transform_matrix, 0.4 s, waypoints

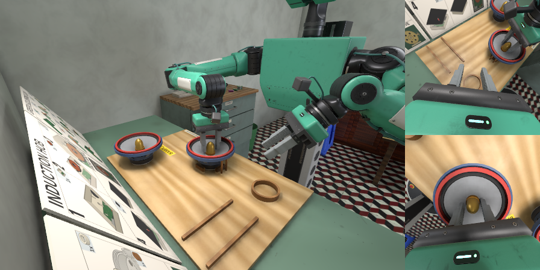R 550 -64 82, -1 -1 -100, 92 -40 -1, 39. L 559 155 170, 45 -55 -70, -77 -64 0, 41. Base. Camera 956 361 411, -59 -68 -43, -75 66 -1
right matrix: 0.401 0.916 -0.010 0.550 0.916 -0.401 -0.011 -0.064 -0.014 -0.005 -1.000 0.082; gripper: 0.039
left matrix: 0.449 -0.771 0.452 0.559 -0.539 -0.637 -0.551 0.155 0.713 0.004 -0.702 0.170; gripper: 0.041
base: 0.000 0.000 0.000

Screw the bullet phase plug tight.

right matrix: -0.454 0.891 -0.012 0.549 0.891 0.454 -0.011 -0.065 -0.004 -0.016 -1.000 0.083
left matrix: 0.449 -0.771 0.452 0.559 -0.540 -0.637 -0.550 0.155 0.712 0.003 -0.702 0.170
